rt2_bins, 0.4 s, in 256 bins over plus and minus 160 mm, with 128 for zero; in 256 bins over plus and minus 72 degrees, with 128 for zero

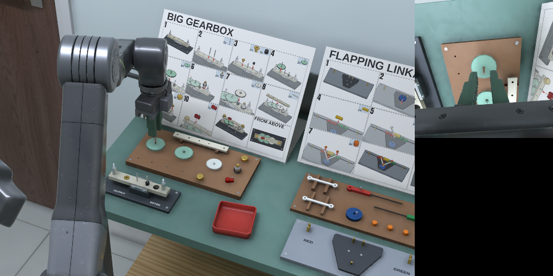R 653 126 77, 0 0 -100, 100 0 0, 19. Base. Camera -545 -489 1195, 71 28 -65, 38 -92 2

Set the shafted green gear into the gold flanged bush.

0 128 128 111 128 128 128 212 128 128 128
